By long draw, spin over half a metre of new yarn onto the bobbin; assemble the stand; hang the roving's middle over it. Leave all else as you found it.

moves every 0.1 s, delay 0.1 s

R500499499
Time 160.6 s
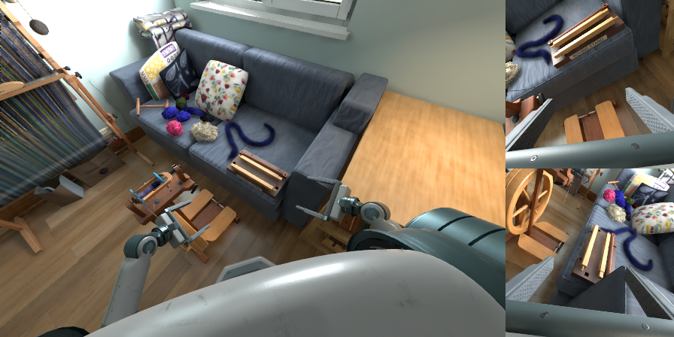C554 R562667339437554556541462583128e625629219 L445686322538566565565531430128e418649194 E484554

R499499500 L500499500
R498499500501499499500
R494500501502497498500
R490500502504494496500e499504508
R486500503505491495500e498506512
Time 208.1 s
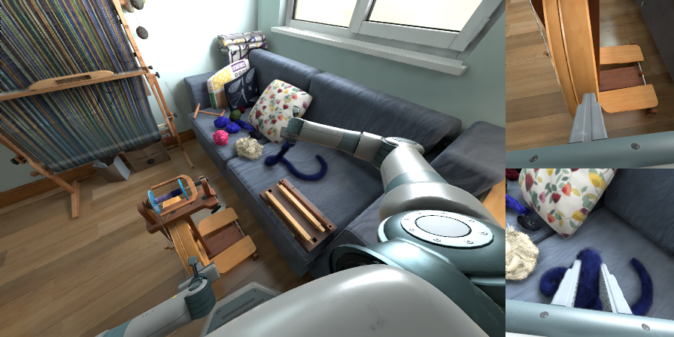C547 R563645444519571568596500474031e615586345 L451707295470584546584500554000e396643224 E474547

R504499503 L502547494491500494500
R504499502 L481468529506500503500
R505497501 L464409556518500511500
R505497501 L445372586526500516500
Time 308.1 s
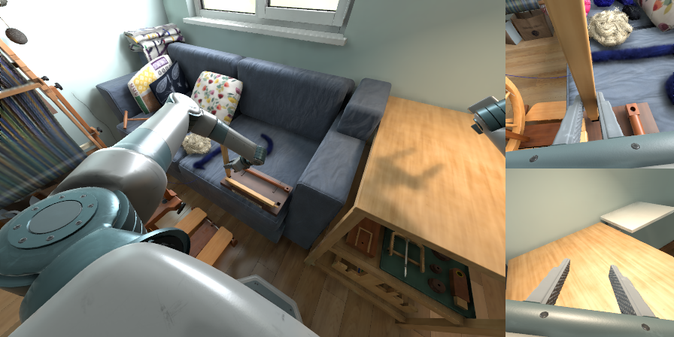C549 R704579371578539548538531413070e651574255 L470673409438567541555501583024e449571371 E532549

L500505502
L500506501
L500506500
L500506499
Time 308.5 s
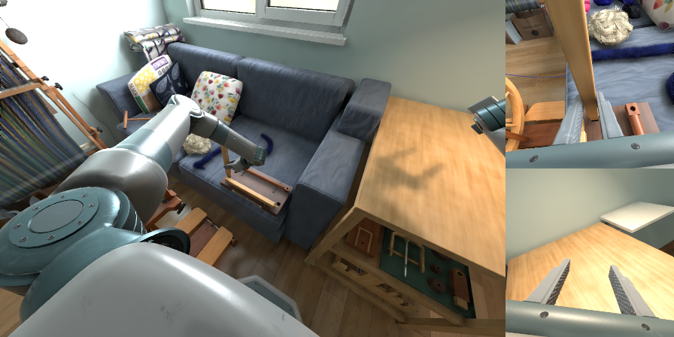C549 R704579371578539548538531413070e651574255 L470675410438567540555501583024e449572371 E532549

L500506499501500500500
L500506499
L500507499
L500507500
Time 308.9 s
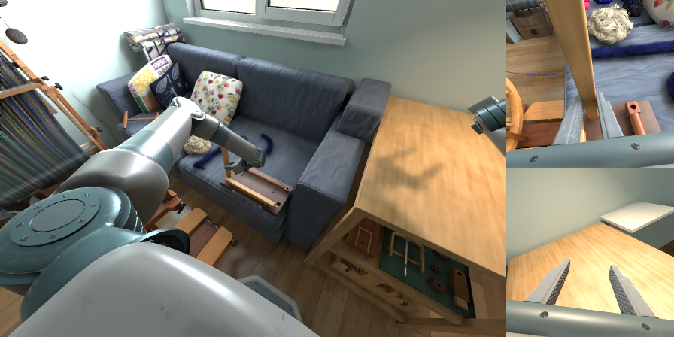C549 R704579371578539549538531413070e650574255 L470678410438567541555500583024e450574371 E532549

L500507500
L500506500
L499506500
L499506500
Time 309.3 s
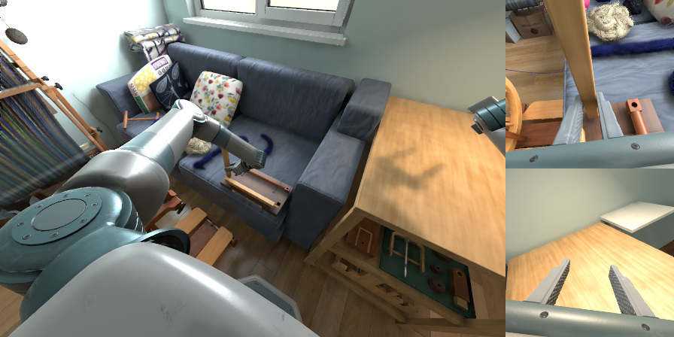C549 R704579371578539548538531413070e651574255 L470680410438567541555500583024e451576370 E532549

L499506500
L500507500
L500507500
L500507500
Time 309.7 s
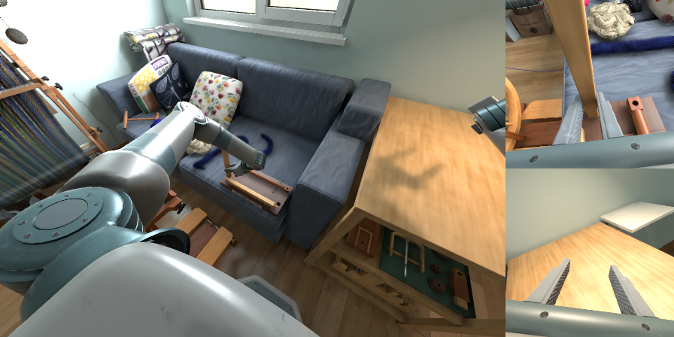C549 R704579371578539549538531413070e651574255 L470683410438567541555500583024e452578370 E532549

L500505500
hold
L500500500500500500500
hold
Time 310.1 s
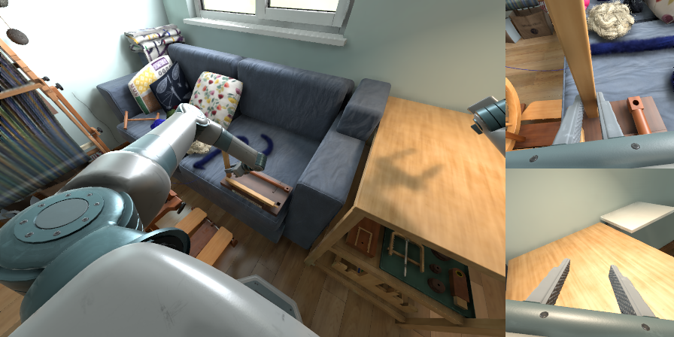C549 R704579371578539549538532413070e650574256 L470683410437566541555500584024e453579370 E532549

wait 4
L500499499500500500500
hold
hold
hold
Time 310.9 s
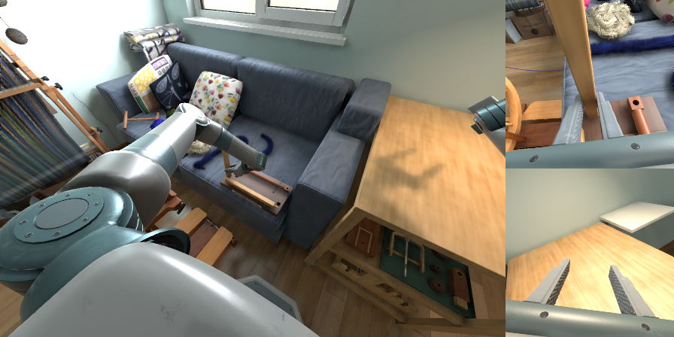C549 R704579371578539548538531413070e650574255 L470683410437566541555501584024e453578370 E532549

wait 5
L500499499500500500511
hold
hold
hold
L501498499
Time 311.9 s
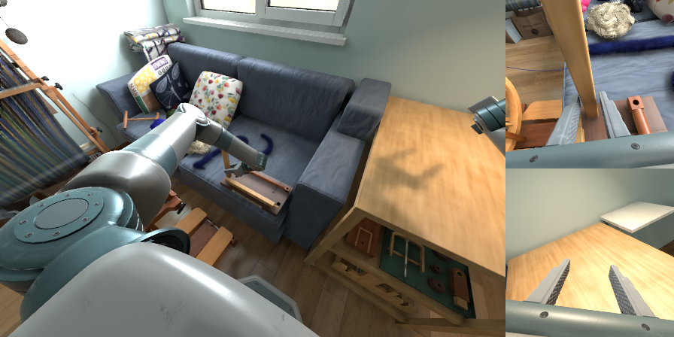C549 R704579371578539548538531413070e651574255 L470683410437566541555501584035e453578370 E532549

L503497497500500499500
L509493494
L514489490500501499500
L521483485
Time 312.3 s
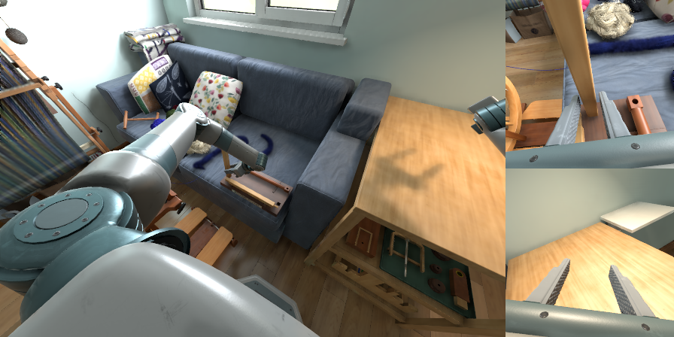C549 R704579371578539548538531413070e651574255 L471682409437567540555501584035e453578370 E532549

L527478480500500499500
L531477475499500497511
L532481470498499496500
L529490466497500495500e512496501
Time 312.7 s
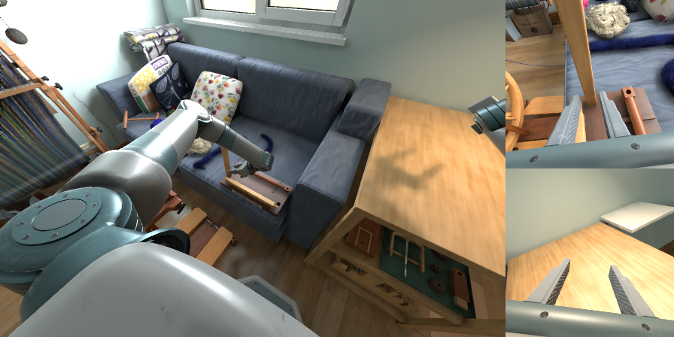C549 R704579371578539548538531413070e650574255 L479677404439568541555500583035e456575370 E532549

L526502463497500495500
L520512465497500495500
L515520469497499496500
L510521476498499497500
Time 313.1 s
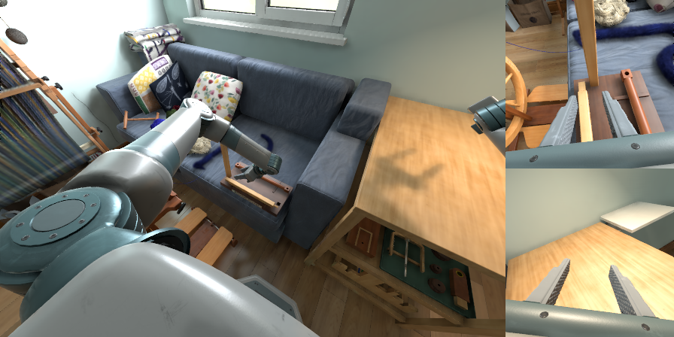C549 R704579371578539548538531413070e650574255 L488676393443572539556499583046e459575370 E532549

L506517483
L504511489499500498500
hold
hold
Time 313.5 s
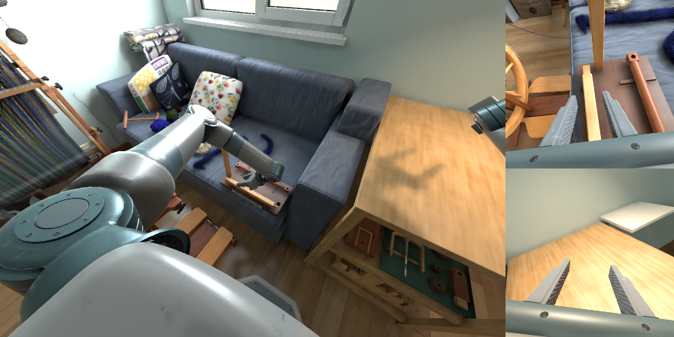C549 R704579371578539548538531413070e650574255 L491682387444574537555499584046e461580369 E532549

hold
L499500500
hold
hold
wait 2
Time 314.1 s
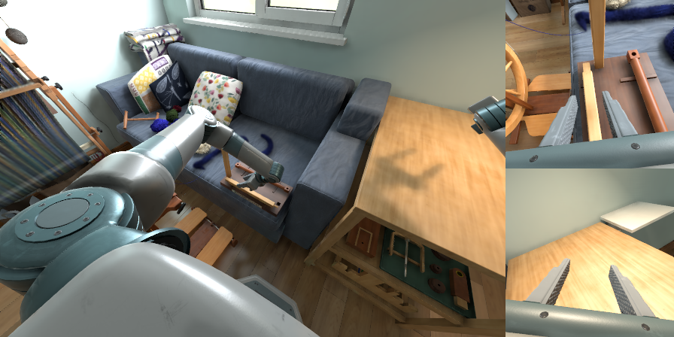C549 R704579371578539549538531413070e650574255 L491682386445575537555499583046e460580369 E532549

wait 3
L496503501
L493508504500500501500
L488515506
L487521507
L489524506
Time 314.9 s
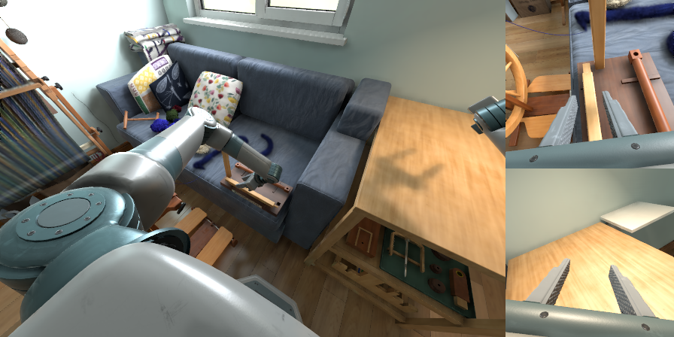C549 R704579371578539549538531413070e650574255 L489686388444575537555500583046e460581369 E532549

L492524504501500500500
L496521502
L498515500
L499508500500500500500
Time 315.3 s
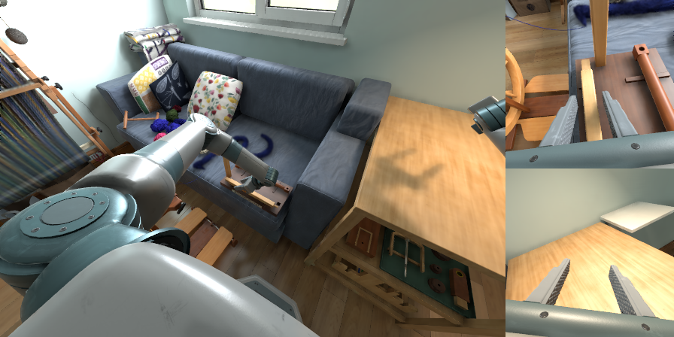C549 R704579371578539548538531413070e650574255 L486693389444574537555500584046e460586367 E532549

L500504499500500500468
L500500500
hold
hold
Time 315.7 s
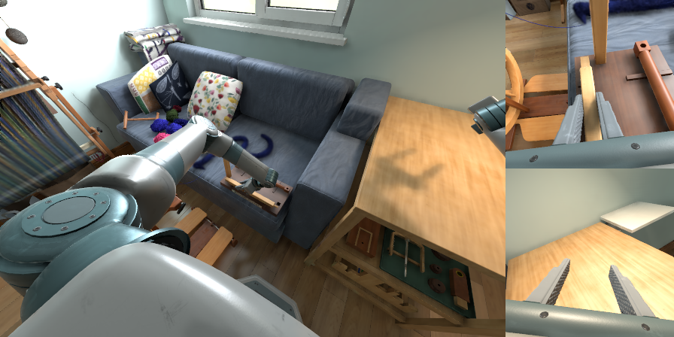C549 R704579371578539549538531413070e650574255 L486695389444574537555500584023e461588367 E532549

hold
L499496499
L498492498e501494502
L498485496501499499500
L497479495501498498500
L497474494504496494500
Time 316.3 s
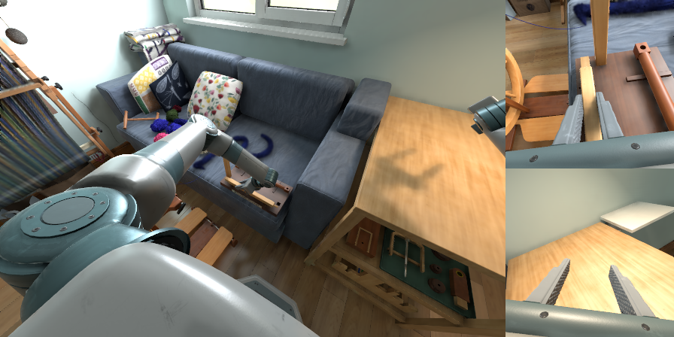C549 R704579371578539548538531413070e650574255 L486693389444574537555499584024e460586367 E532549

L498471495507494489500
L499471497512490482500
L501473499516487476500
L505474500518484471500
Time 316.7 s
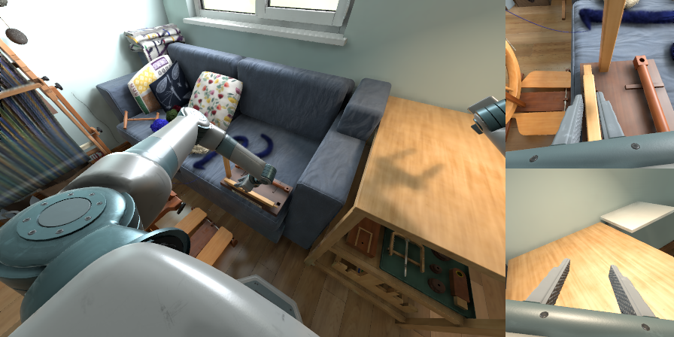C549 R704579371578539549538531413070e650574255 L485684387451578540547485587018e449579369 E532549

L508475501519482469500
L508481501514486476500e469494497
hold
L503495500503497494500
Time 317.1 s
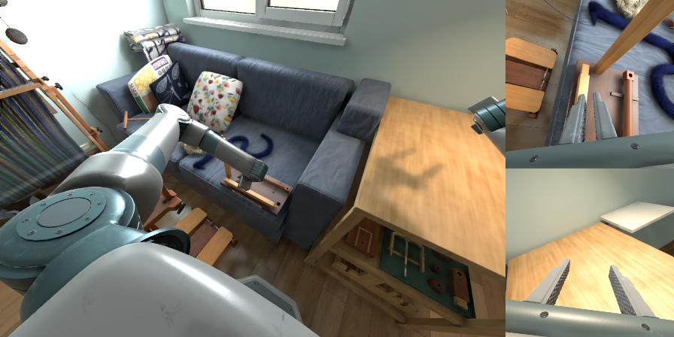C549 R704579371578539549538531413070e651574255 L487677388467582547525459588014e438578368 E532549

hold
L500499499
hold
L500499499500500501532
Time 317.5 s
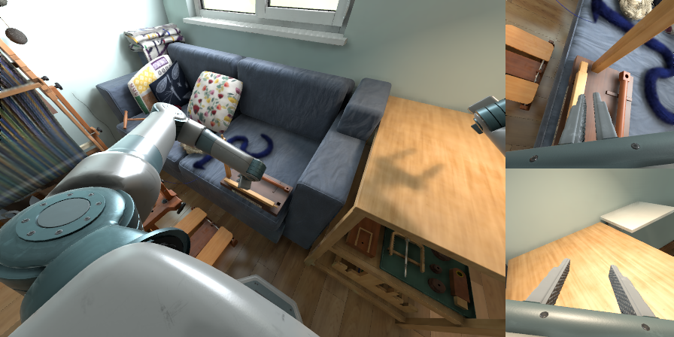C549 R704579371578539549538531413070e651574255 L488676388470582549521456587014e436577368 E532549

L500500499498501503500
L501502498496503506500
L501504497493506510500
L502507496490509515500
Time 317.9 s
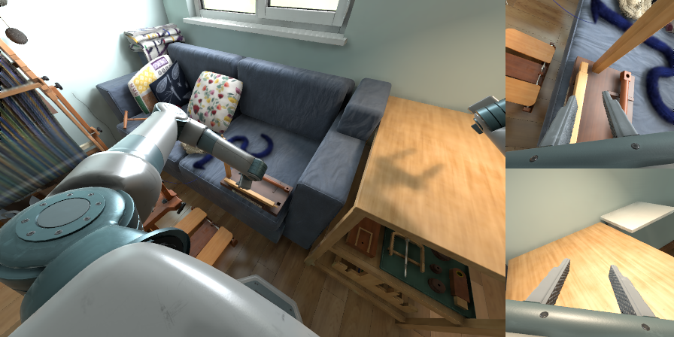C549 R704579371578539548538531413070e651574255 L488676388468582547524459588046e438577368 E532549

L502509495487511521500
L503510495485513525500
L503509495484513525500
L503507496486511522500
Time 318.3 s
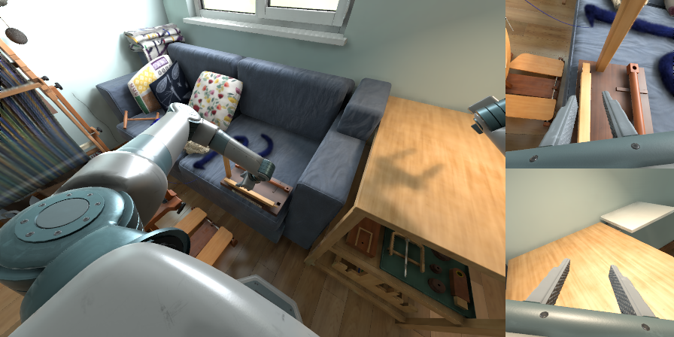C549 R704579371578539548538531413070e651574255 L489680386455580540542479588046e448578369 E532549

L502505496489509516500
L501503497493506511500
hold
L499500499498501503500
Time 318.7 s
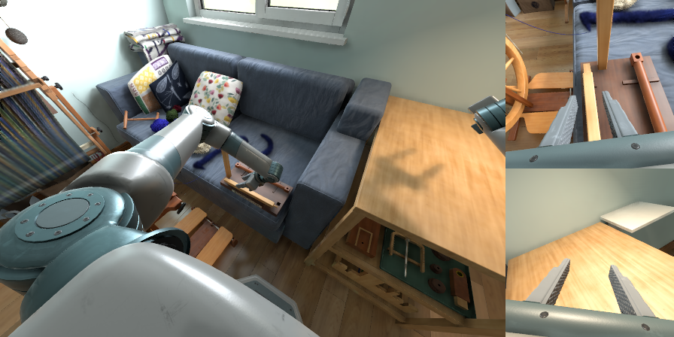C549 R704579371578539548538531413070e650574255 L489682385444575536552498585046e459580369 E532549

hold
hold
hold
L497503501
L494508503
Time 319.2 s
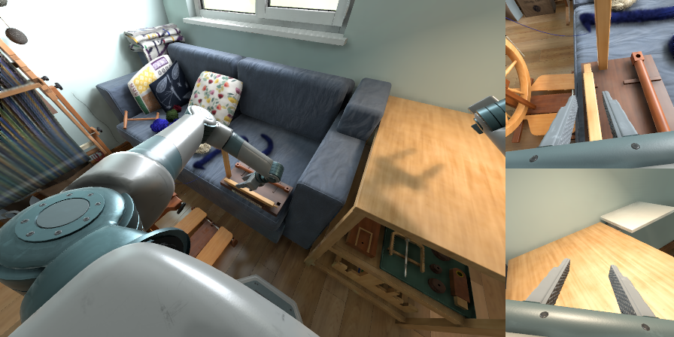C549 R704579371578539549538531413070e650574255 L489682385443574535553500585046e460580369 E532549

L489516506e501507498
L488523507500501500500
L490526506
L493526504
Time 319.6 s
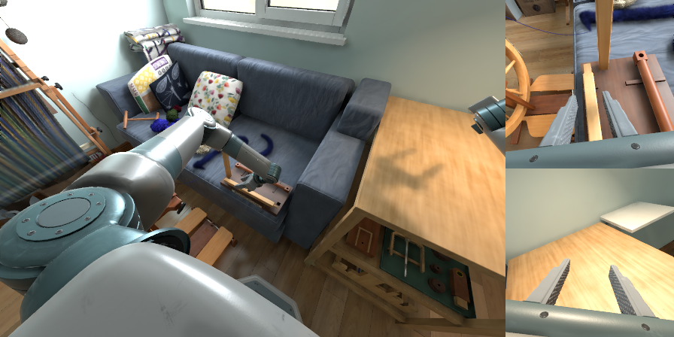C549 R704579371578539549538531413070e650574255 L487686387443574535553500585046e460582369 E532549

L496521502
L498515500501500500500
hold
L500503499501500500468
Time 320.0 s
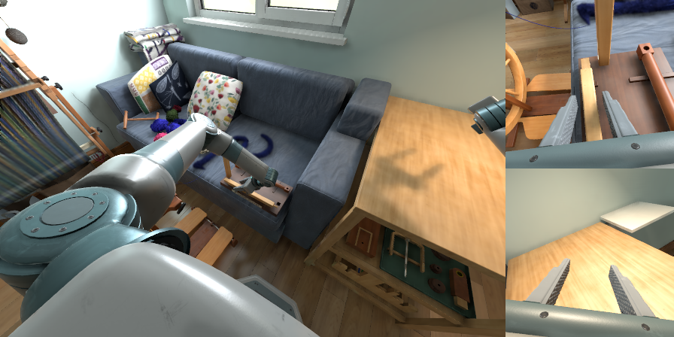C549 R704579371578539548538531413070e650574255 L485694388443574535553500585046e460586367 E532549

L500500500500500500500
hold
hold
hold
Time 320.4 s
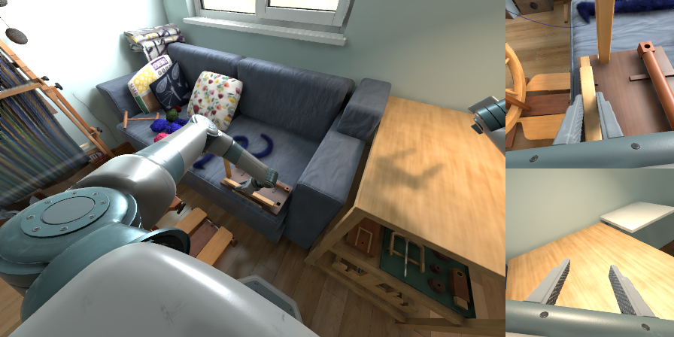C549 R704579371578539549538531413070e650574255 L485695388443574536553500585024e461587367 E532549

L499497499
L499493498
L498486497501500499500
L498479497502499497500
L499474497504496493500
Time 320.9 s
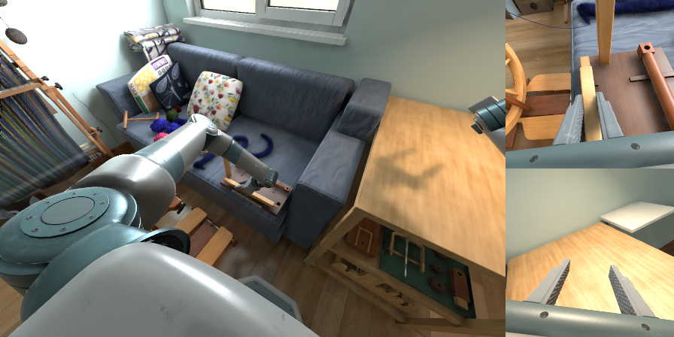C549 R704579371578539548538531413070e650574255 L485693388443574536553500585024e460586367 E532549

L500470498508493488500
L501470499512490482500
L503471500516487477500
L506473502518484472500e458485500
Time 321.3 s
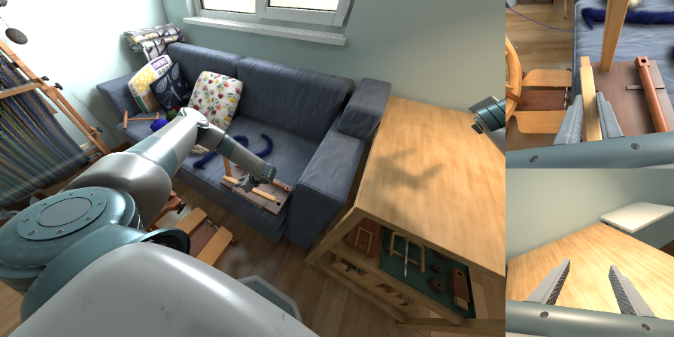C549 R704579371578539549538531413070e650574255 L485685387449577538547488587024e452581369 E532549

L510474502519482469500
L514475501518481467500
L518476500517481466500
L522477498514481465500
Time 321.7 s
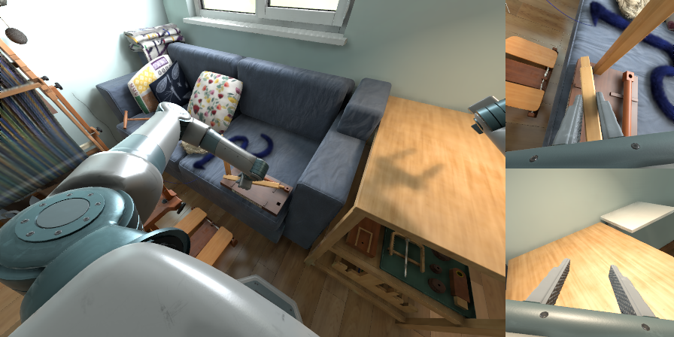C549 R704579371578539549538531413070e651574255 L488676388467582547522458588024e438576368 E532549

L525477497513481464500
L529477493510481463500
L531478490509481462500
L536479485506482462500e481512490
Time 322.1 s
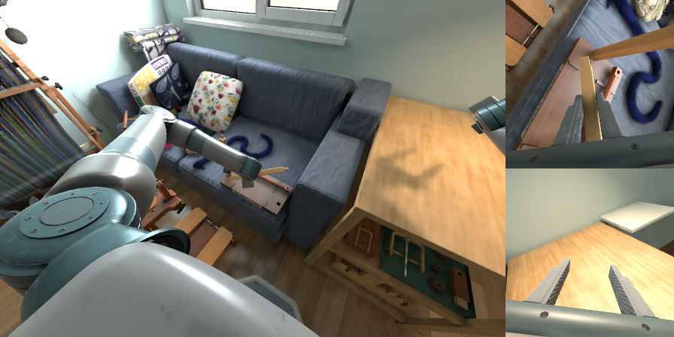C549 R704579371578539549538531413070e651574255 L495669387489583555484444581024e427578365 E532549

L540480481505482461500e487515491
L546482476502483461500e496519492
L552484471500483461500e504527492
L558489465498484462500e515535492
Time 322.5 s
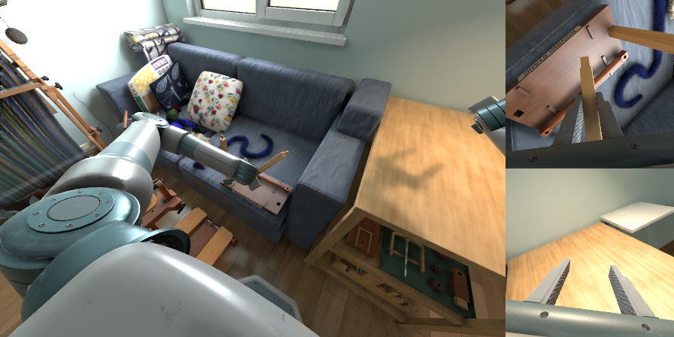C549 R704579371578539549538531413070e651574255 L508663382512579560446455571024e422582362 E532549

L563495461497485464500e525543491
L562503462497488469500e532547489
L558510466497490474500e534546487
L547517474498493481500e530540487
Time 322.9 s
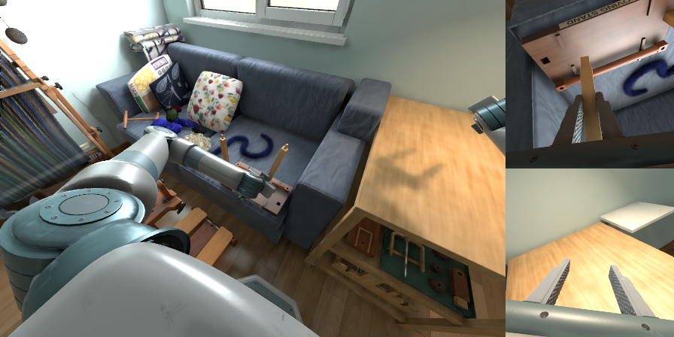C549 R704579371578539548538531413070e651574255 L529662370533571562421486559024e431598359 E532549

L534520481498496487500e524531488
L520521488499498493500e514522491
L510518494e507514493
L504516497e503509495
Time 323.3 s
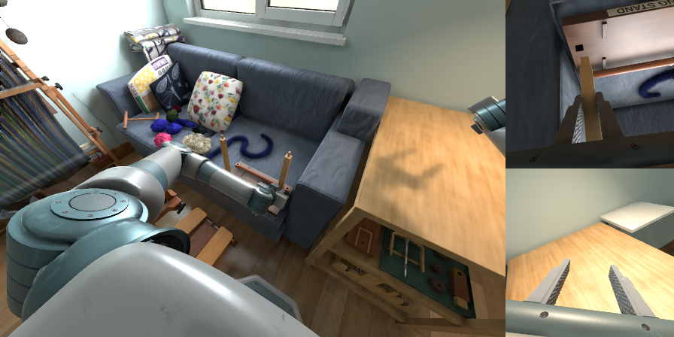C549 R704579371578539548538531413070e650574255 L540668364540567562417499555024e437607355 E532549

L501513499500500499500e501506497
L499510499
L499506499
L499503500
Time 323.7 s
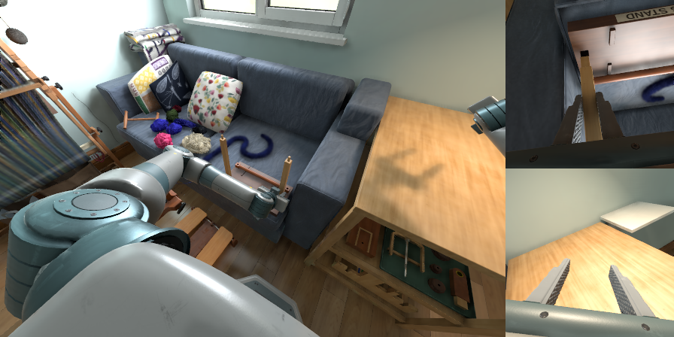C549 R704579371578539549538531413070e651574255 L541672363541567562417500555024e437608355 E532549

hold
hold
hold
hold
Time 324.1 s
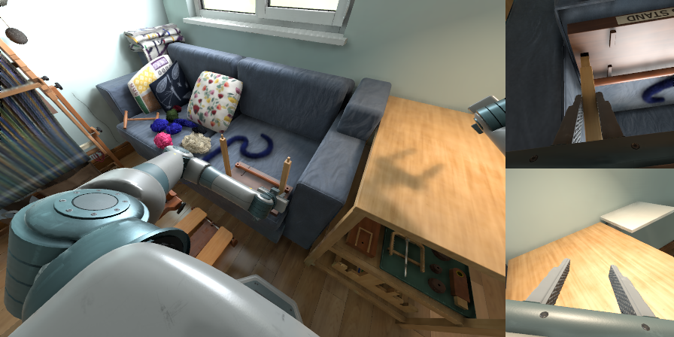C549 R704579371578539548538531413070e651574255 L541673364541567562417500555024e437609354 E532549

L500499499
L500500499
L500502499
L500504499
L500505499
L500506499
